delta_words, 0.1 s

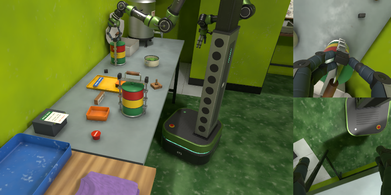R 516 654 2012, 0 100 0, -56 0 -83, 126, tips 0 -75 146, 12 74 147, -12 74 147. L -223 538 1728, 1 100 -1, -99 1 -14, 22, tips 0 20 146, 12 -22 147, -12 -17 146. Base. Camera 1566, 2 52 85, 100 -3 0

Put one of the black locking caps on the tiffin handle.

R right 0 tipaway 0t500500500i500499500m500500500 L right 0 open 10t500506500i500495500m500494501 B500500500
